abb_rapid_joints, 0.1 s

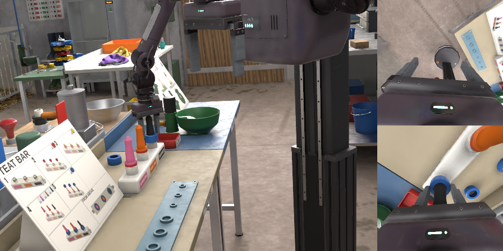R joints 54 109 -119 90 -26 11 -10, 100 -628 108, 0 0 -100, 99 -10 0, 52. L joints 140 34 -126 105 -77 38 152, 466 181 482, 0 0 -100, 0 -100 0, 110. Torso joints 899. Base. Camera 1075 863 639, -59 -76 -28, -77 63 -9
T_ROB_R: MoveAbsJ [53.6,109.0,-119.2,90.4,-25.8,10.9,-9.6], vmax, fine, tool0;
T_ROB_R: g_MoveTo 52.2;
T_ROB_L: MoveAbsJ [140.2,34.2,-125.5,104.5,-76.9,37.6,151.8], vmax, fine, tool0;
T_ROB_L: g_MoveTo 110.0;
Set_torso [899.3];
Set_base [0.0,0.0,0.0];

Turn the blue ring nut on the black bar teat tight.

T_ROB_R: MoveAbsJ [58.1,109.6,-121.6,90.2,-27.8,10.2,15.6], vmax, fine, tool0;
T_ROB_R: g_MoveTo 43.6;
T_ROB_L: MoveAbsJ [140.1,34.2,-125.6,104.4,-76.9,37.6,151.7], vmax, fine, tool0;
